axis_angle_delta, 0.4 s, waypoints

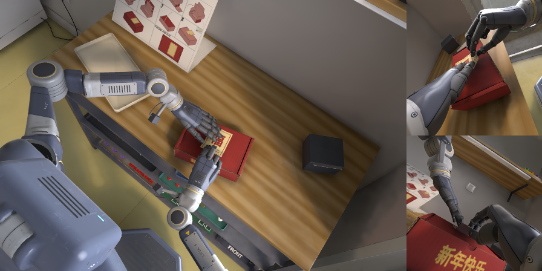R 490 4 915, 85 23 -47, 46 9 88, 0, tips 15 41 124, 24 55 125, 6 55 125, -10 43 56, -22 42 51. L 510 116 873, -5 -3 -100, -40 91 0, 32, tips 56 -104 75, 27 -144 96, 5 -158 97, -18 -147 95, -40 -123 85. Base. Camera 104 -196 1889, 38 23 -89, 65 -76 8

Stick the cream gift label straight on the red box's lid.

right position: 0.1 0.0 0.0; gripper: 2.1; thumb: 0.0 -1.4 0.0; index: 0.0 0.8 0.0; middle: 0.0 0.8 0.0; ring: 0.0 -0.1 0.5; little: 0.0 -0.2 0.4
left position: -0.2 0.4 -0.8; rotation: 0.80 0.59 0.05 3.1; gripper: 1.6; thumb: 0.0 0.0 0.0; index: -0.1 0.3 0.4; middle: -0.3 1.3 1.5; ring: 0.0 0.8 0.9
base: 0.0 0.0 0.0
